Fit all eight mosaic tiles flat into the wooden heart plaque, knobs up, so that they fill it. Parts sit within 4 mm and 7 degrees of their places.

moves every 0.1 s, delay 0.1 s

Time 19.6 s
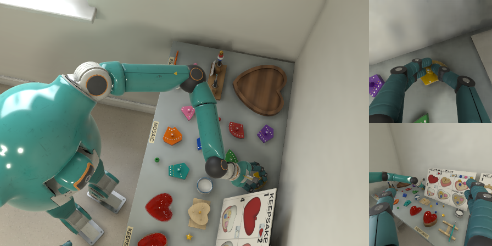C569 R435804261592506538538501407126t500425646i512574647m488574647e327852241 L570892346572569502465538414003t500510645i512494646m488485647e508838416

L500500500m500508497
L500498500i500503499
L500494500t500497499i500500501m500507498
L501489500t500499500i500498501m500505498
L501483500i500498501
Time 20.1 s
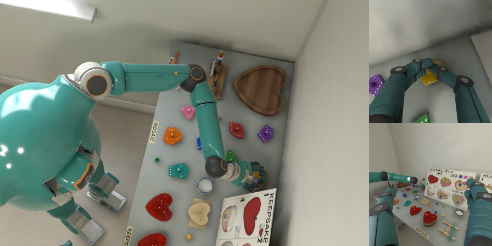C569 R435804261592506538538501407126t500425646i512574647m488574647e327852241 L570890346572569502465538414000t500508644i512496645m488485647e509838417

L500481500m500505499
L499488499
L500496500
hold
hold
L502492508
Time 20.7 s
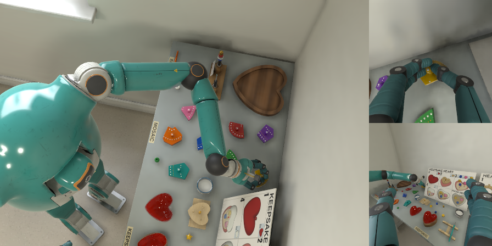C569 R435804261592506538538501407126t500425646i512574647m488574647e327852241 L570884346572569502465538414002t500509645i512495645m488485647e509835417

L504485520
L508488535
L511496547
L513499554
L513499556
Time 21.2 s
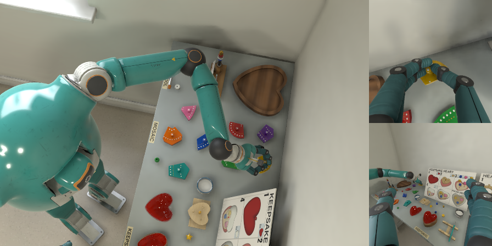C569 R435804261592506538538501408126t500425646i512574647m488574647e327852241 L573880361572569502465538414002t500509645i512495645m488485647e507828430

L514498556
L514498556
L514499556
L513498556
L513498554
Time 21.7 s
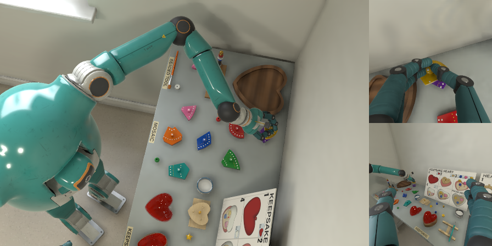C569 R435804261592506538538501408126t500425646i512574647m488574647e327852241 L580879392572569502465538415002t500509645i512495645m488485647e498815449

L512499550
L510502543
L509505535
L506511522
L502515510501500500500
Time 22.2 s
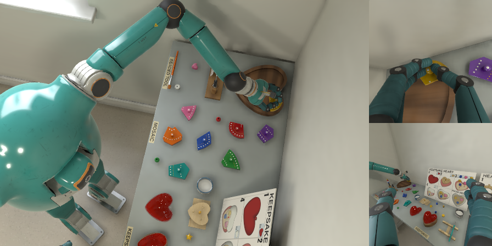C569 R435804261592506538538501407126t500425646i512574647m488574647e327852241 L586880418572570502465538415002t500509645i512495645m488485647e491805457

L500511503
hold
hold
L498502500
L497504499
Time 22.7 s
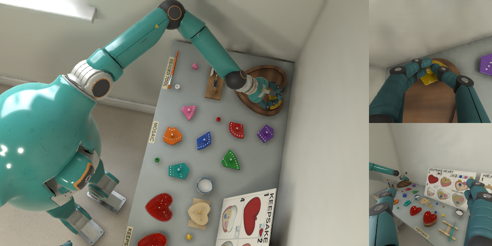C569 R435804261592506538538501407126t500425646i512574647m488574647e327852241 L587884420572570502465539415002t500509645i512495645m488485647e491807457

L497506500
L499506500
L500506500
L500506500
L501506499
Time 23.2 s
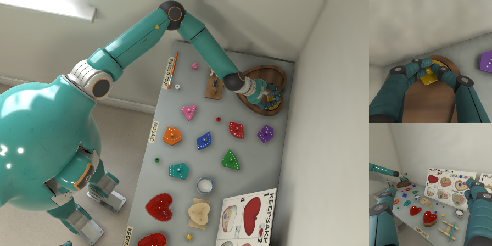C569 R435804261592506538538501407126t500425646i512574647m488574647e327852241 L586887420572570502465539415002t500509645i512495645m488485647e491809457

L502505498
L502502499
hold
hold
L500501500500498500500m500503499
